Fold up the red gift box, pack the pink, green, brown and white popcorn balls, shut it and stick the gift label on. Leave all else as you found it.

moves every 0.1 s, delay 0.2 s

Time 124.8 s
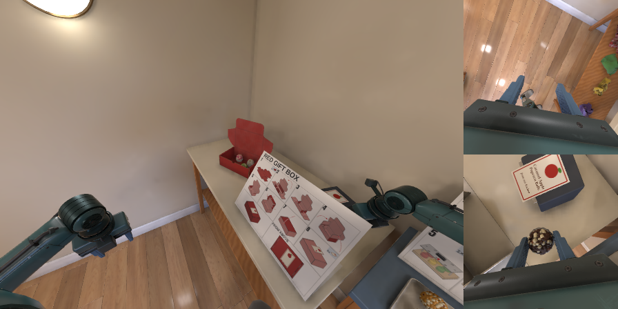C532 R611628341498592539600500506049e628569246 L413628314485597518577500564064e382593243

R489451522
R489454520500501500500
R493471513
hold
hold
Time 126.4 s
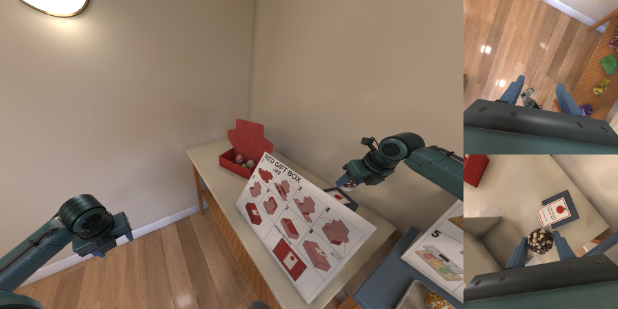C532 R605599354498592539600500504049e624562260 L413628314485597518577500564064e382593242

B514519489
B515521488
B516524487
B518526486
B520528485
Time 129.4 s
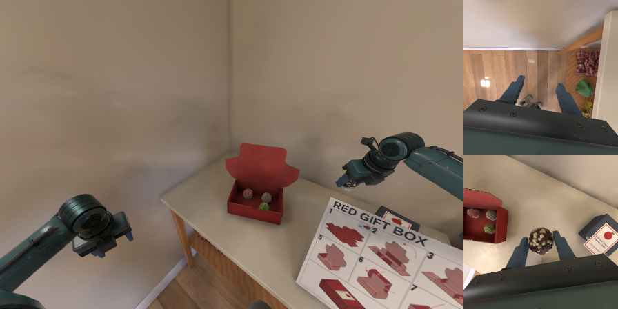C532 R605599354498592539600500504049e625562260 L413628314485597518577500564064e383593241

B519526486
B517524487
B515523488
B514521489
B513518490
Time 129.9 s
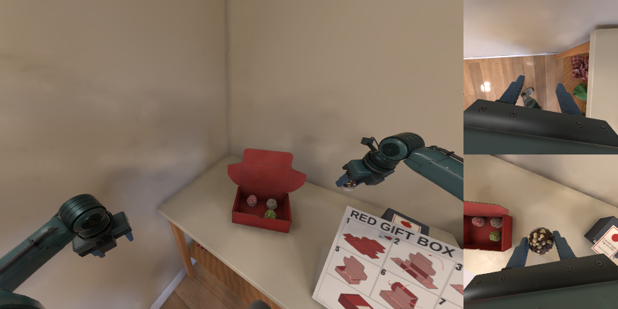C532 R605599354498592539600500504049e625562260 L413628314485597518577500564064e383593241

B511515491
B509513493
B508511494
B506509495
B504506497
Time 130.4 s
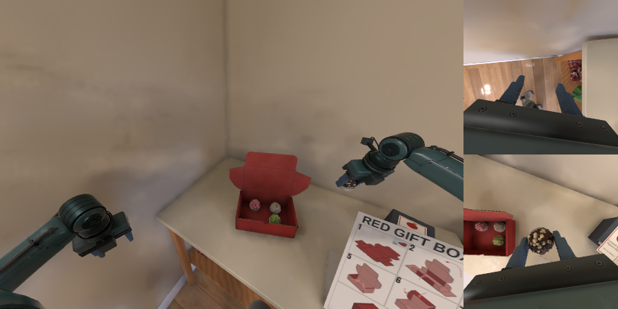C532 R605599354498592539600500504049e624562260 L413628314485597518577500564064e382593242

B502503498
hold
hold
hold
hold
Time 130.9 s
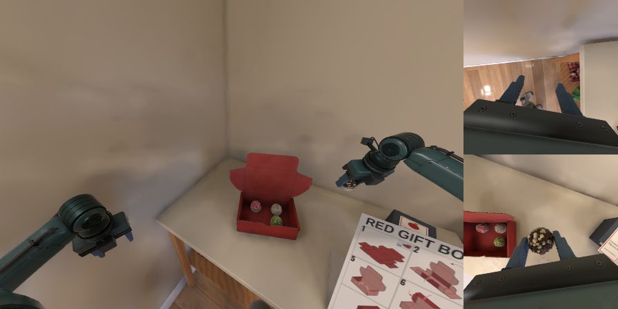C532 R605599354498592539600500504049e624562260 L413628314485597518577500564064e382593243

B503500500
B512500500
B522499500
B524499500
B516500500
hold
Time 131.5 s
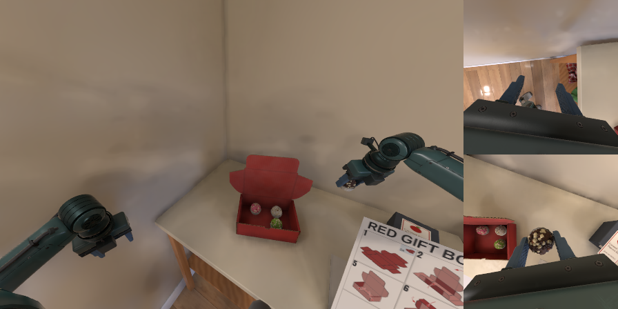C532 R605599354499592540600500504049e624562261 L413628314485597519577500564064e382593244

hold
hold
hold
hold
hold
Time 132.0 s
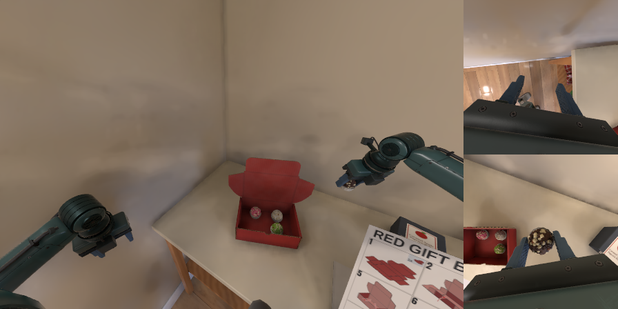C532 R605599354498592539600500504049e624562261 L413628314485597518577500564064e382593243

R479513492498502499500 L515497512504512498496
R458526485497503498500 L530494525507524496500
R447527483501502498500 L535492530508528496496
R445520485506501499500 L535492529508528495500
R443516489509501499500 L536491528509528495496
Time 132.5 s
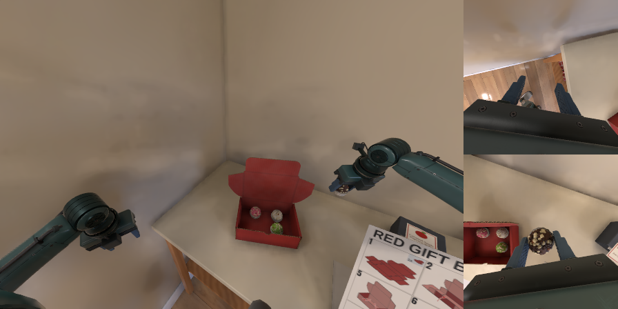C532 R596605350501593537600498502049e623565261 L419627319491596525587494550060e382593246

R442514494510501499500 L537491528509528495500
R441516497507502500500e478517521 L537492528508529495496
R442519498502504501500e471517527 L537492528509529495500
R443521498498505501500e464518529 L537492527509528495496
R443523498496506502500e459519528 L536491526509528495500
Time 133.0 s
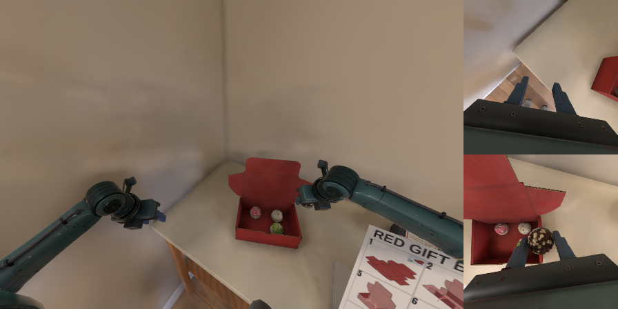C532 R565614346504587549600496498049e616574266 L439622334517591538598482498048e385594258

R443523498495506502500e455518527 L536491526509529495496
R445526498494506502500e453517523 L537491526508529495500
R455534501495505502500e458517515 L536491526508528495500
R468543503496504502500e466518506 L536491525509528494500
R484546505e478517499 L536491524509528495500
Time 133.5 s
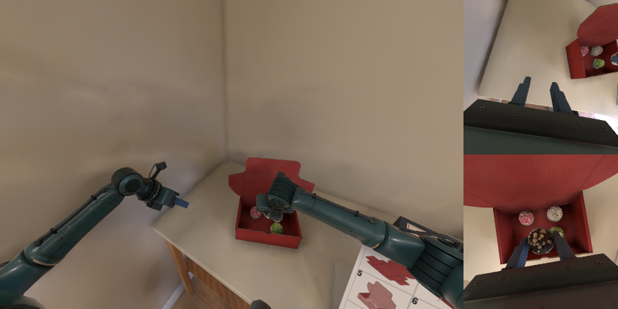C532 R537625345506590544599498489049e594584281 L457618347542583536584479450040e393596271

R496544506 L535491523509528495500
R501535505 L535491523509528495500
R502525504 L534491523509528495500
R501512502 L534491523509528496500
R501504501 L533492523509528496500
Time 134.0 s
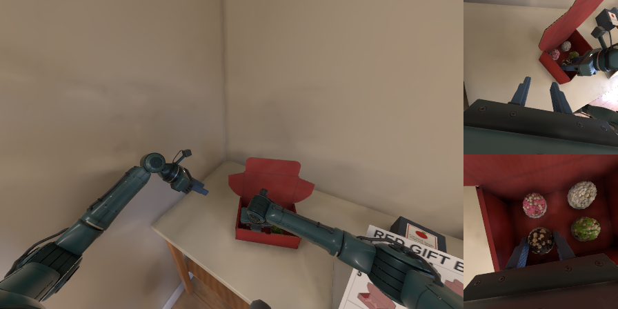C532 R526649348507592539599500484049e582592281 L478613361567572517540484410040e407596289

L531492522508526496500
R501500500 L528493520508524496500
L519495513506517497500
L508498505
hold
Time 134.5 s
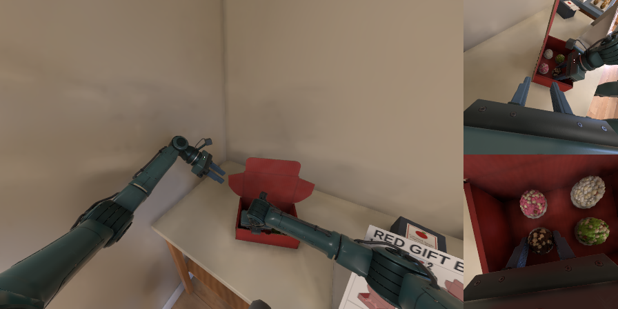C532 R526652348506592539599500484049e581593281 L496609373576565491490498401040e431584308

hold
hold
hold
R500500500500500500515
hold
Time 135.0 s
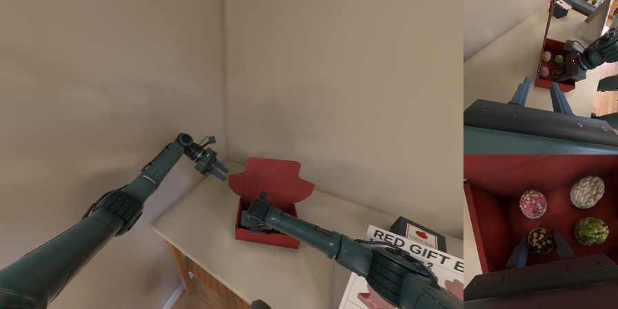C532 R526652348506592539599500484049e581593281 L498608374576564488484500401040e434581310

hold
hold
hold
R500499500
R500492499
R499469496
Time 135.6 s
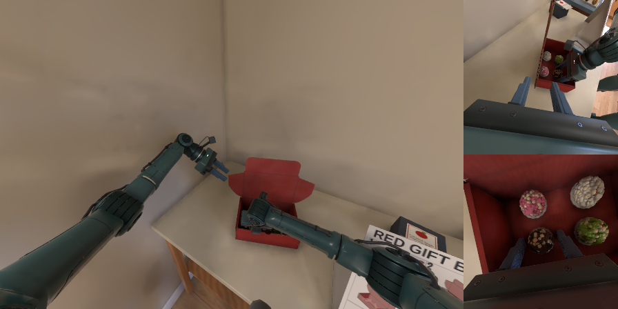C532 R526652348506592539599500484064e581593281 L498608374576564488484500401040e434581310

R500447492e513482508
R504439492500497500500e517477508 L500500500
R513443495500492500500e524477503
R528456500501483501500e538478493
R541468503502475501500e550479481
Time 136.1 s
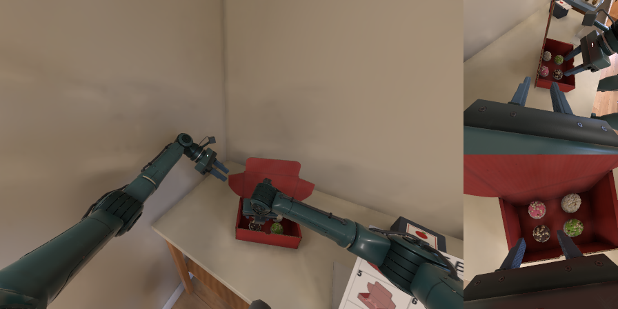C532 R527630345505592539599500487064e586587283 L498609374576564488484500401040e434581310

R546474504503471502500e551479474
R545476504502471502500
R542477504502471502500
R540476504502471502500
R538476505502471502500
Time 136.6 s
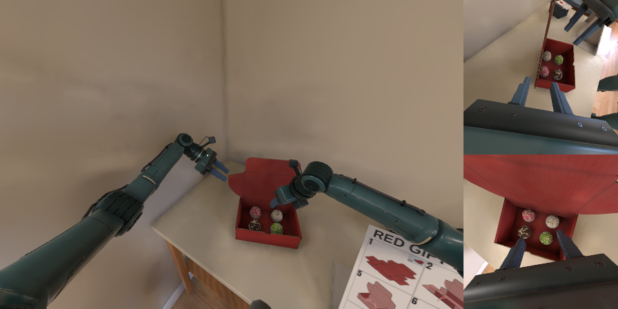C532 R549614346483590540594503534064e609575273 L498608374576564488484500401040e434581310

R536476507502471501500
R533477511503471501500
R530481514503471501500
R528488519503471501500
R526495522503472501500
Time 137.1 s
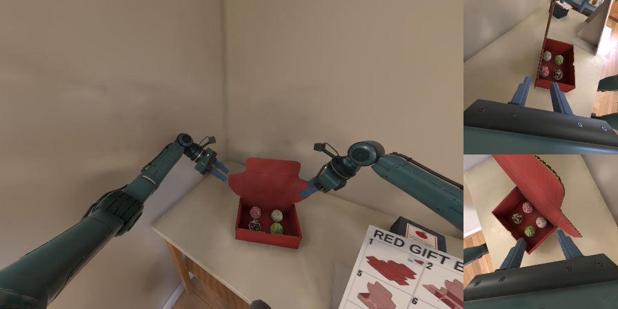C532 R568601350461587529563502578064e619567266 L498608374576564488484500401040e434581310

R521504521502475502500
R517511519501479502500
R513512516501483501500
R507507509501491500500
hold
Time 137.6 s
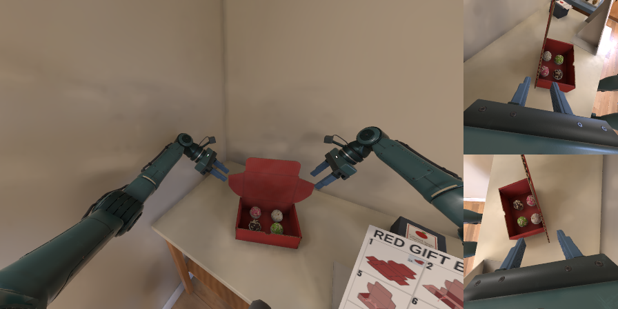C532 R580601361448585511521501598064e609564279 L498609374576564488484500401040e434581310

hold
hold
R501501500
hold
R501501500
hold
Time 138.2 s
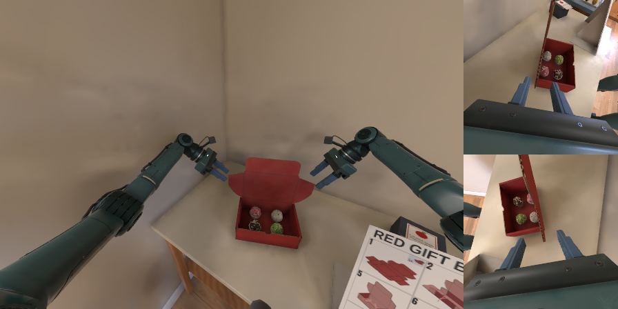C532 R581602362448585509517500599064e605563283 L498609374576564488484500401040e434581310

hold
R500500500
hold
R500500500500500500496
R497510501 L506508500
R492524503500500500496 L514519501500501500500
R490529504 L516524501
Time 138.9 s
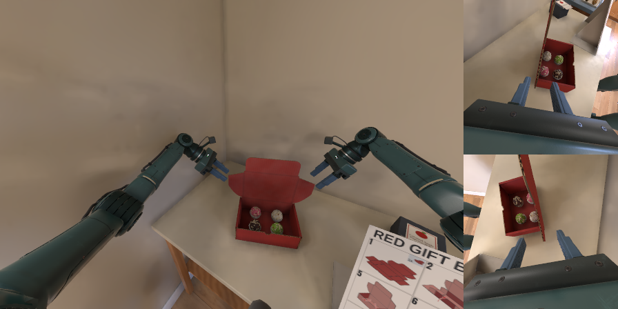C532 R582602362448585509517500599060e604563283 L498608374576564488484500401040e434581310

R491525503500500500496 L513522500
R495515501 L507515499
R497506500500500500496 L503506499
hold
R500500500500500500496
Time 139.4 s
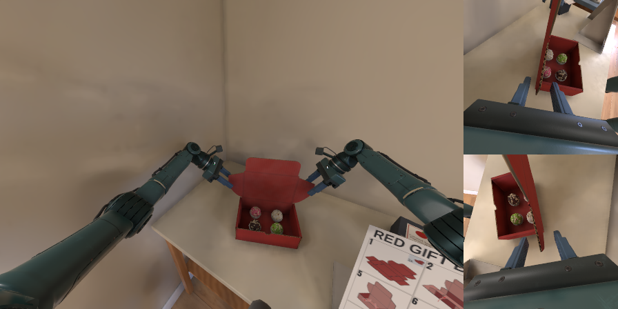C532 R578614364448585509517500599052e601568284 L504619374576564487483500401040e440583310

hold
R501500500500500500496
L500499500
hold
L500499500
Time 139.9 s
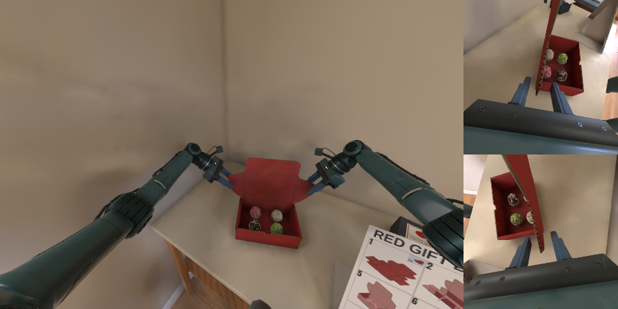C532 R578614364448585509517500599040e601568284 L505619374576564487483500401040e440583310

hold
hold
R500500500500500500460 L500500500500500500460
hold
hold
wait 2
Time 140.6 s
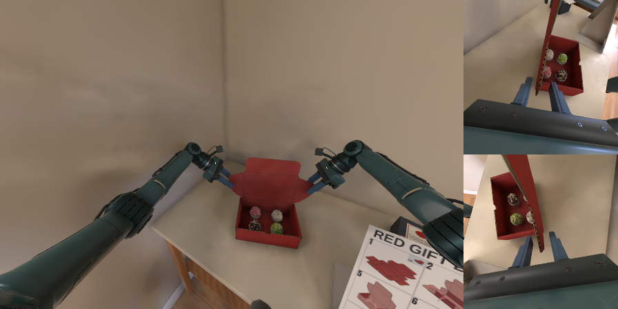C532 R578614364448585509517500599029e601568284 L505618374576564487483500401031e440583310

hold
hold
hold
hold
hold
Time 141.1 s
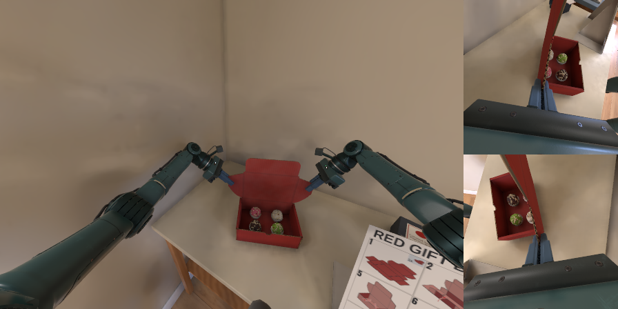C532 R578614364448585509516500599002e601568284 L505618374576564487483500401002e440583310

Le495497501
hold
R499500499500504500500 L500500499500497500500e489503496
R498500496500512500500 L500500495500488500500e476519486
R497500493500519500500 L500501492501480500500
R496500492500524500500e528506472 L501501489501476500500
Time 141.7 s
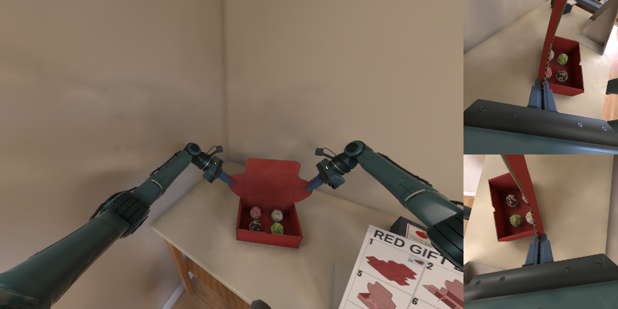C532 R578614363448585512521500598002e602568283 L505618374576564490487499401002e438582309

R495500491500527500500 L502501489501474500500
R494501491500528500500 L504502488501473500500
R494501491500528500500 L505502488501473500500
R493501491500527500500 L506503488502473499500
R492501492501527500500 L507503488503473499500
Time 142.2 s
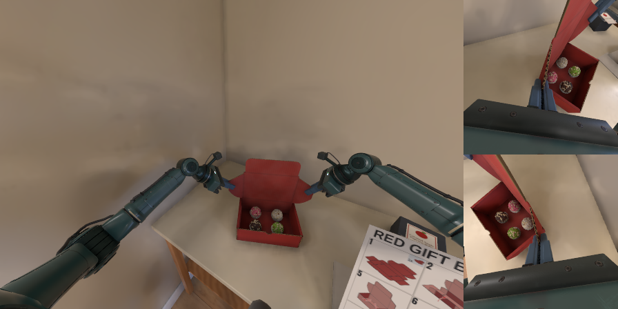C532 R575614359459584536564498577002e616572268 L505618368572564527535501406002e421596296

R491502492502527501500 L508504488503474498500
R491502492503527501500 L509504489504474498500
R490503493504527501500 L510505490505474497500
R489503493505526502500 L510505491505474496500
R489504493506526503500 L510506491506475496500
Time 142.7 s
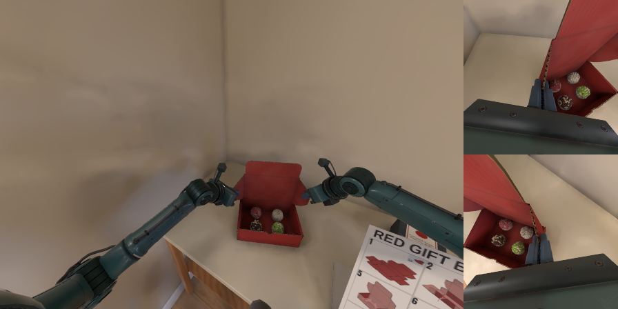C532 R571615354483581557594495535002e621574260 L508619362550559563577504436002e423608284

R489505494507525503500 L511507491508475495500
R489506494509524503500 L510508491509475494500
R489507493511523504500 L509509491511477493500
R491511491517517502500e488523493 L506513490516484493500
R494515488523508499500 L502517488522492494500
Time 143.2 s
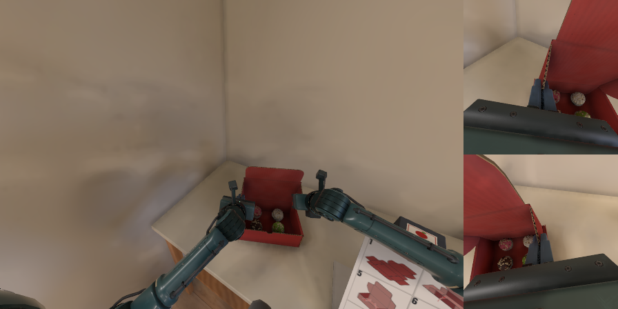C532 R566617351510570571599499487002e616583260 L513621357517544588598500480002e444620267

R496518486526502496500 L500520487526498496500
R497519486526501495500 L500521488526500497500
R498513491518500497500 L501516492518501498500
R498505497507499498500
L501503499501501501500
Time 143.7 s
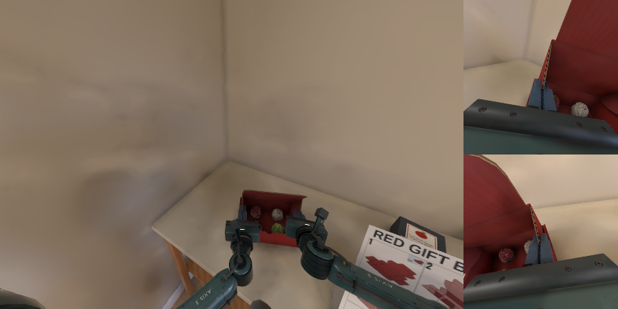C532 R563626344521534592597506476002e611597249 L513629351509503600599494491002e447624253

hold
R499500500500499499528
hold
R500500501
hold
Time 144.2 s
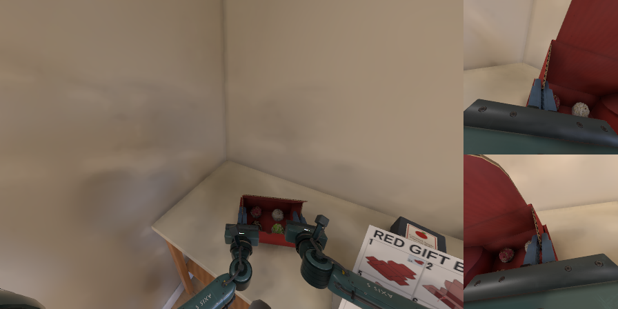C532 R563626343520531593597506477011e611599247 L513630351510500599599494490002e446624253

hold
hold
R500500500
R492493490496497497500
R481484478492491494500e510489502
R475479476488486490500
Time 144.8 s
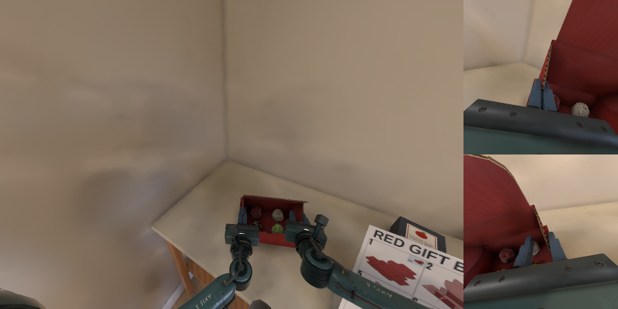C532 R563626343520531593597505477031e611598247 L513630351511500599599494490002e446624253

R472478482486482488500
R471479485485480487500
R474480484485480487500
R476480484485479487500
R478479485485479487500
